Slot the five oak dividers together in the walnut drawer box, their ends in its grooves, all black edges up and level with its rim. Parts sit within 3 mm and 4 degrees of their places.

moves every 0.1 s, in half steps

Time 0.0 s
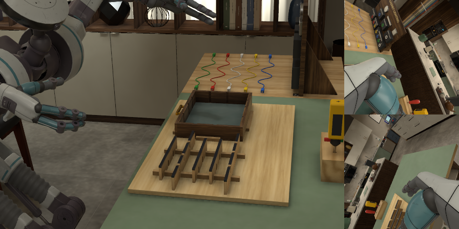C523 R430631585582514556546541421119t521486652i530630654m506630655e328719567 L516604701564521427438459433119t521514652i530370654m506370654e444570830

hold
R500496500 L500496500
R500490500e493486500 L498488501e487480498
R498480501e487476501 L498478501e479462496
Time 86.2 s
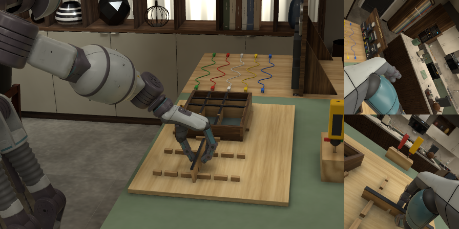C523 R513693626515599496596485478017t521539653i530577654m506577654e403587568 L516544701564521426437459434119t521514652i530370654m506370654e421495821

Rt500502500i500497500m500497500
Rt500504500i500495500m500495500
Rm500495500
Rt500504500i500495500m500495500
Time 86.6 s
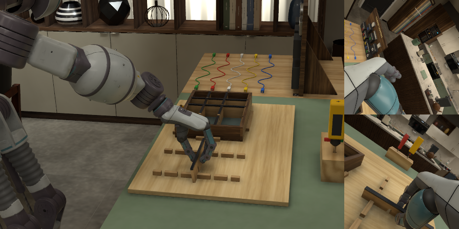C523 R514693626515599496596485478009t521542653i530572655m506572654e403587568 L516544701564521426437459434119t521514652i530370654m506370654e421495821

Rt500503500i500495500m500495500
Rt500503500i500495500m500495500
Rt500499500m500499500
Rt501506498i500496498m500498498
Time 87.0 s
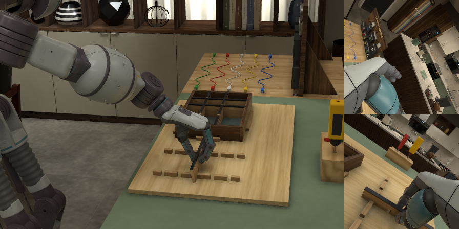C523 R514692626515599496596484478006t521542653i530568655m505569655e403587568 L516544701564521426437459434119t521514652i530370654m506370654e421495821

Rt501514496i500492497m501496498
Rt502519493i500489495m501494497
Rt502518494
Ri499488495m500493497
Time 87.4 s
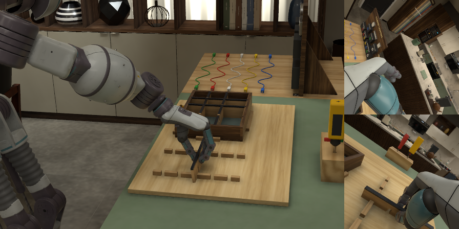C523 R514693626515599496596485478002t522545652i530568654m506569654e404587568 L516544701564521426437459433119t521514652i530370654m506370654e421495821

R500494500
R500486500
R500466500
R500444500e492464498
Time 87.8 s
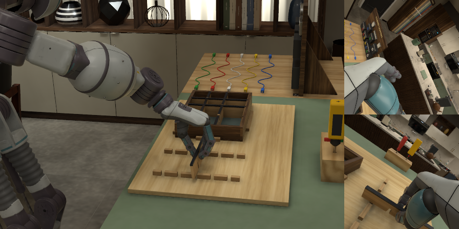C523 R514688626515599496596484478002t522545652i530568654m506568654e403585568 L516544701564521426437459434119t521514652i530370654m506370654e421495821

R501430509500504500500e497454502
R502432520501512502500e508458509
R506448534500522504500e529472523
R511466547500530504500e552484539
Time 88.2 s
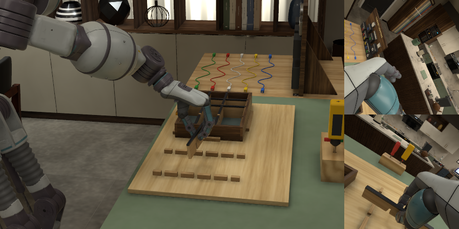C523 R514675631513599495593486467002t522545652i530568654m506568654e404577569 L516543701564521427437459433119t521514652i530370654m506370654e421494821

R514480557499534503500e565492548
R513488559499536503500e570498557
R512490562502538503500e571500563
R511488563502540503500e570500566
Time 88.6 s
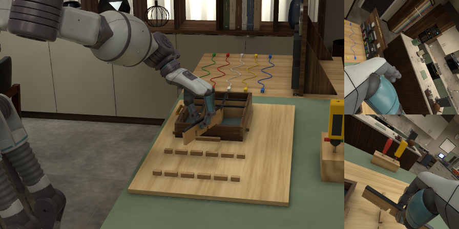C523 R517672644510599494581489443002t522545652i530568654m506568654e418576580 L516543701564521427438459433119t521514652i530370654m506370654e421494821

R510494561500538504500e569508569
R511494560500538504500e565510569
R514494561502538503500e560510572
R511498560502538503500e556514574
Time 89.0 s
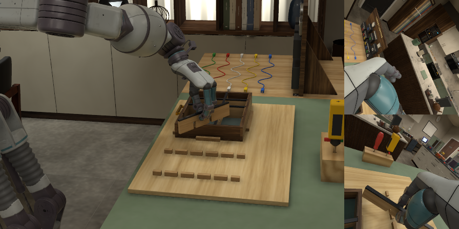C523 R519671657505600494562492422002t522545652i530568654m506568654e431578595 L516544701565521427438459433119t521514652i530370654m506370654e421494821

R511496560501538502500e553516573
R509500560503538501500e551520572
R511500560503538501500e546522573
R513496559503538501500e542522573
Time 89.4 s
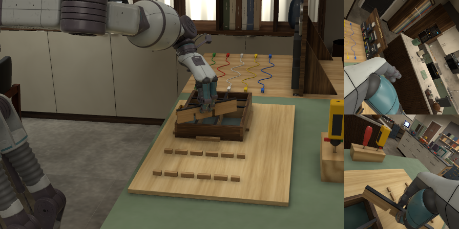C523 R521670669503600495538494408002t522545652i530568654m506568654e441582610 L516543701564521427438459433119t521514652i530370654m506370654e421494821

R509502560504538502500e538526575
R509504560503538501500e535528572
R512502558503538501500e531526574
R510506559503538501500
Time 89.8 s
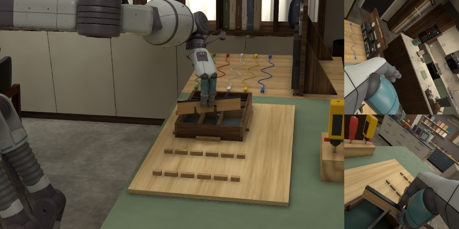C523 R523671682500600498510498400002t522545652i530568654m506568654e449588625 L516544701564521427438459433119t521514652i530370654m506370654e421494821

R512504558502536499500
R508508558503536501500e522516575
R508512551503532501500e516520564
R508514542502526499500e509538548
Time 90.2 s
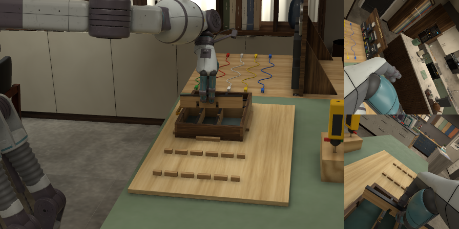C523 R525673694500600500484500401002t522545652i530568654m506568654e453593640 L516544701564521427438459433119t521514652i530370654m506370654e421494821

R503520526502518499500e504550528
R502514511e500538512
R501508502e497522502
hold
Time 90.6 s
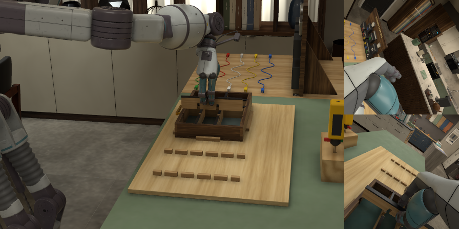C523 R525675696500600500479500402002t522545652i530568654m506568654e454601644 L516543701564521426437459434119t521514652i530370654m506370654e421494821

hold
hold
R500500500500502500500
R502500499
